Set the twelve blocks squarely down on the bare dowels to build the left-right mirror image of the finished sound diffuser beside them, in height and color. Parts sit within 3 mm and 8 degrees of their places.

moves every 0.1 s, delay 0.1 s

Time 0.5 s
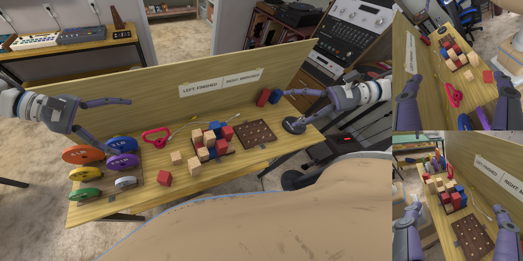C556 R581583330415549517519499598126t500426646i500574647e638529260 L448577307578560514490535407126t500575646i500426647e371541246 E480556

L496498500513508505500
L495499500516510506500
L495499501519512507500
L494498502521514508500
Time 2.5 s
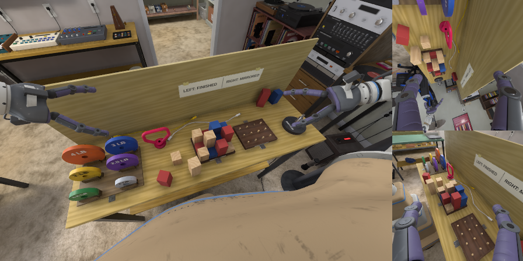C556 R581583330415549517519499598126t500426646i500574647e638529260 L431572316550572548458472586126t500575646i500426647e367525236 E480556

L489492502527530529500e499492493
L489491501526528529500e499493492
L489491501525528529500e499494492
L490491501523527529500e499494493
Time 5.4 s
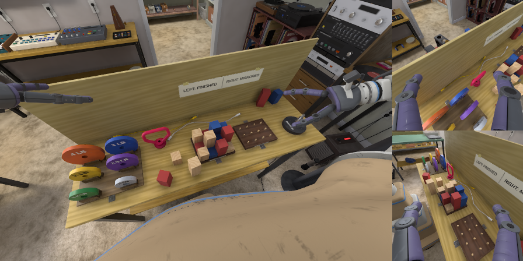C556 R581583330415549517519499598126t500426646i500574647e638529260 L415559320527562574594500466126t500575646i500426647e365516223 E480556

hold
R499498499501499500500
R498498499503498499500
R497499500506497499500
R495499501509495498500
R494499502512493498500e500504505
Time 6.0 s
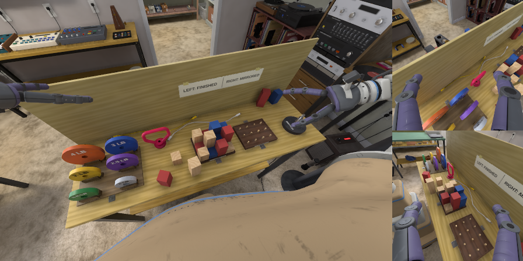C556 R581583330415550516517496599126t500426646i500574647e638529260 L415559320527562574594500466126t500575646i500426647e365516223 E480556

R493499502515492497500e499506504
R492499503518490496500e501506504
R491499503520488496500e499505507
R489499504523486496500e501505508
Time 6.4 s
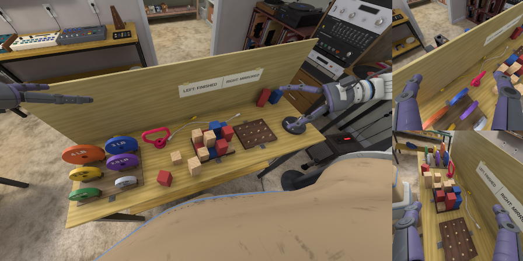C556 R578584332415550517503472596126t500426646i500574647e638531262 L415559320527562574594500466126t500575646i500426647e365516223 E480556

R488499505525485495500e500506509
R487498506528484494500e499506509
R487498506530482494500e498505511
R486497506532481493500e498505511
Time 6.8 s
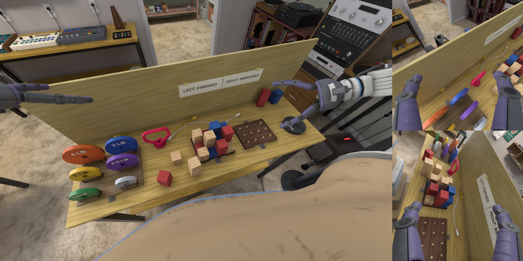C556 R573584335415550516479440577126t500426646i500574647e638533265 L415559320527562574594500466126t500575646i500426647e365516223 E480556

R485497506534480493500e499505511
R484497506536478492500e499507513
R483496507538477492500e499506514
R483495507540476492500e497503513
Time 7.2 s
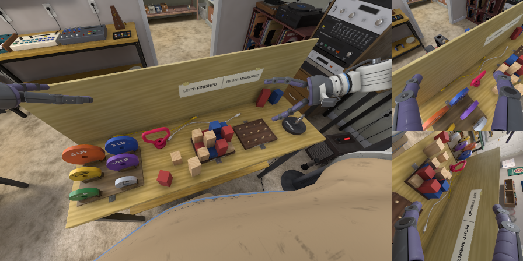C556 R567584337415551516457417536126t500426646i500574647e638536270 L415559320527562574594500466126t500575646i500426647e365516223 E480556

R483495507541475491500e496502514
R482494507542474490500e496503516
R483493507543474490500e496502514
R483492507544473490500e495500514
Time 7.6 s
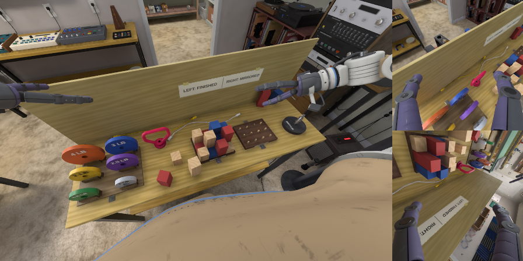C556 R560582341416553516445423467126t500426646i500574647e636537276 L415559320527562574594500466126t500575646i500426647e365516223 E480556

R482492506545472489500e495501515
R482491506546471488500e495501516
R484491507545472488500
R484490506545471488500
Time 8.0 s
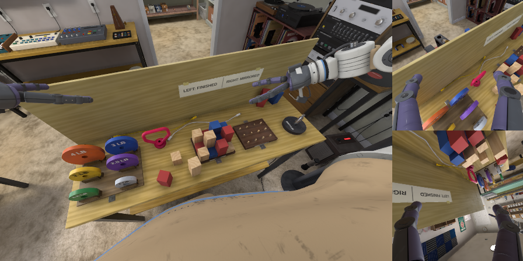C556 R552579345419556517468483407126t500426646i500574647e635537282 L416559320527562574594500466126t500575646i500426647e365516223 E480556

R484490505544471488500
R485489506544471487500
R486489506543472487500
R486489505542472487500
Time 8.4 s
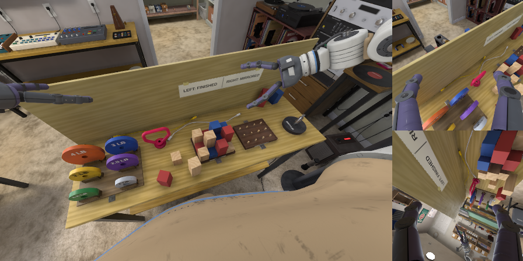C556 R545575349422559521514549414126t500426646i500574647e632536288 L416559320527562574594500466126t500575646i500426647e365516223 E480556

R487488504541472486500
R488488504539474486500e493493511
R489488504538475486500e494490510 Le501498501
R490489504536475486500
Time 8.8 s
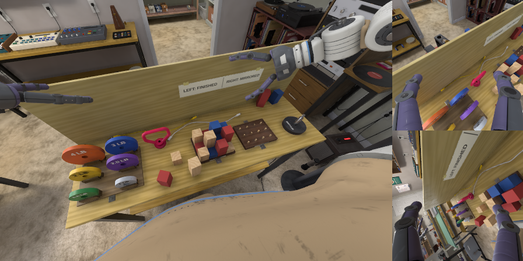C556 R539571352425561525554579470126t500426646i500574647e630534293 L416560320527562574594500466126t500575646i500426647e365516223 E480556

R491488504535476486500
R491489503533478486500
R492489502530480487500
R493489502527481488500
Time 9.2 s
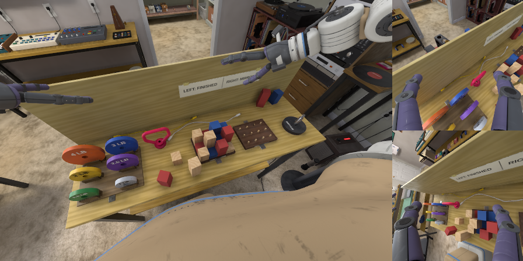C556 R536567354427562530569568526126t500426646i500574647e628531296 L416560320527562574594500466126t500575646i500426647e365516223 E480556

R494490502524482489500e496491505
R494491502523484489500
R495491501521486490500
R496493500517488491500
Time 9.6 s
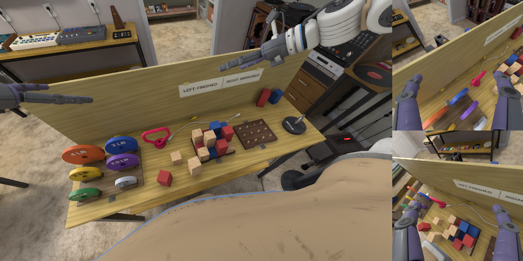C556 R533563355430562535565536567126t500426646i500574647e626528298 L416559320527562574594500466126t500575646i500426647e365516223 E480556

R497494500515490493500
R498494500512492494500
R498495500509494495500
R498496500506496497500
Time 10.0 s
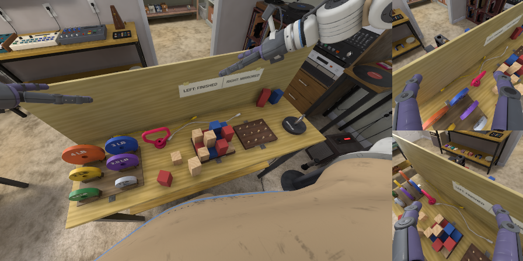C556 R531560356432562539554507584126t500426646i500574647e625526299 L416559320527562574594500466126t500575646i500426647e365516223 E480556

R499497499503497498500
hold
hold
hold
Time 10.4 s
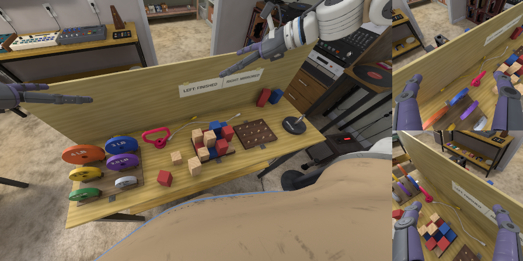C556 R531560357432562539550500587126t500426646i500574647e624525300 L416559320527562574594500466126t500575646i500426647e365516223 E480556

hold
R500498498
R500497497
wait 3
R500500499
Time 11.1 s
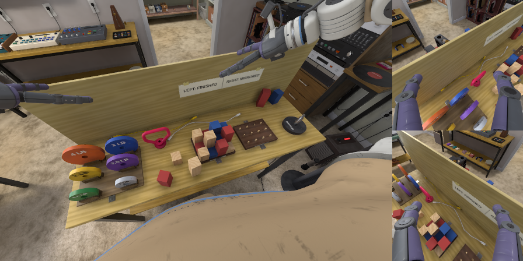C556 R531559356432562539550500587126t500426646i500574647e624525300 L416559320527562574594500466126t500575646i500426647e365516223 E480556

R500504499e500507501 L500503499e499510503
R500509499e499515502 L500509499e498520505
R500514499e499521503 L500514499e498526505
R500517499e499525503 L500518499e498529505
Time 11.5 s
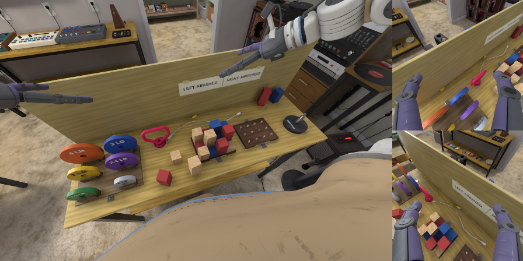C556 R531559356432562539550500587126t500426646i500574647e624526300 L416559320527562574594500466126t500575646i500426647e365518223 E480556

R500522498e499528503 L500522498e498532504
R500526498e499530503 L500525498e498533504
R500525499e500528502 L500525499e498531504
R500523499e499526502 L500523499e499529504
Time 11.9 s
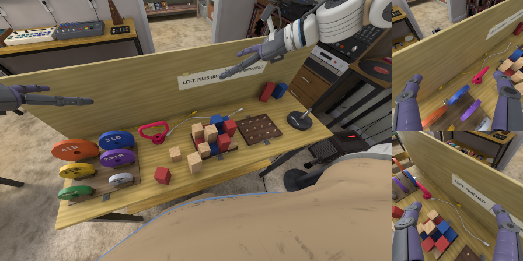C556 R531561356432562539550500587126t500426646i500574647e624528301 L416561319527562574594500466126t500575646i500426647e364521224 E480556

R500521499e499525502 L500522499e499528504
R500521499e499525502 L501521499e499527504
R500520499e499525502 L501521498e499527504
R500520499e499525502 L500520498e499526504
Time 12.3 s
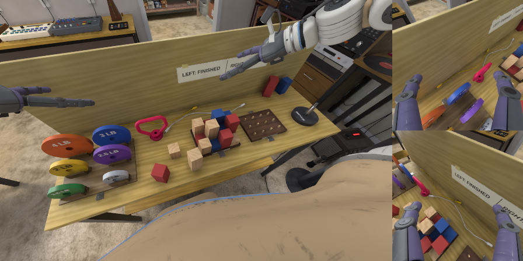C556 R531561355432562539550500587126t500426646i500574647e624529301 L416561319527562574594500466126t500575646i500426647e364524225 E480556

R500519499e499523502 L500519499e499524503
R500519498e499524502 L500519499e500524504
R500519498e499525503 L500519499e500526504
R500521499e499525503 L500521499e499527504
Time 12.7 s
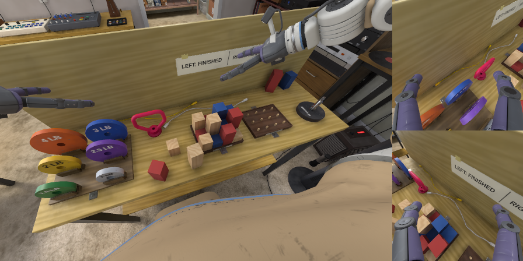C556 R531561354432562539550500587126t500426646i500574647e625530301 L416561318527562574594500466126t500575646i500426647e364525225 E480556

R500519499e499523503 L500519499e499524504
R500516499e499519502 L500516499e500521503
R500517498e499521502 L500517498e500523504
R500519498e499525503 L500519498e500526504
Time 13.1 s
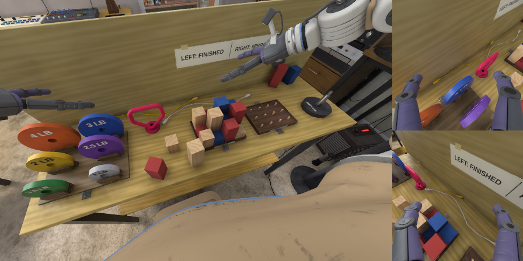C556 R532562354432562539550500587126t500426646i500574647e625533300 L416561317527562574594500466126t500575646i500426647e364529225 E480555

R500520499e498526503 L500521499e500527505
R500520499e498526504 L501521499e500528506
R500518499e498526504 L500518499e500527506
R500513499e497523505 L500513499e500524506
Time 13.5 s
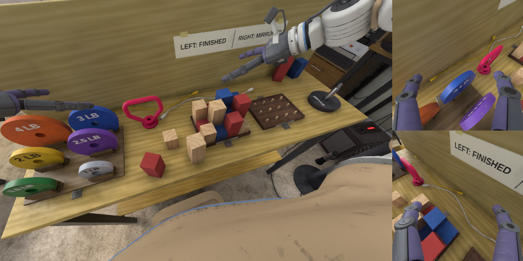C556 R532561352432562539550500587126t500426646i500574647e625532300 L417560316527562574594500466126t500575646i500426647e364529225 E480556

R500507499e496515504 L500507499e499517507
Re498508504 Le500510506
R500500498501500500500
hold
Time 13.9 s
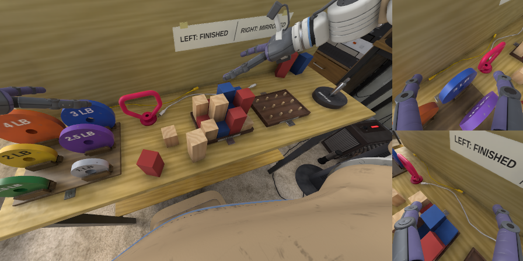C556 R533558352432562539550500587126t500426646i500574647e625534300 L417558315527562574594500466126t500575646i500426647e364532226 E480556

hold
hold
R500491499t500509500i500491500 L494494502500497500500t500491500i500510500
R500482499t500512500i500488500 L487488506500493500500t500488500i500512500
